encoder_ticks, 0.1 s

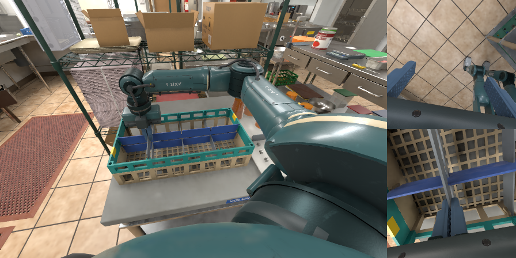R joints 88 39 -89 94 -92 89 85, 492 -172 136, 0 0 -100, -50 -87 0, 2. L joints 114 83 -96 106 -82 106 -155, 375 433 257, 0 0 -100, 0 -100 0, 110. Torso joints 433. Base. Head -40 42. Camera 94 -54 517, 57 -48 -67, -64 -77 0
3044,2488,1035,3114,1005,3066,3015,2,3344,2990,954,3258,1115,3253,279,110,433,0,0,2048,1596,2525

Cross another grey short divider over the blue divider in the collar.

3044,2488,1035,3115,1005,3066,3016,0,3344,2991,954,3258,1115,3253,279,110,433,0,0,2048,1596,2525
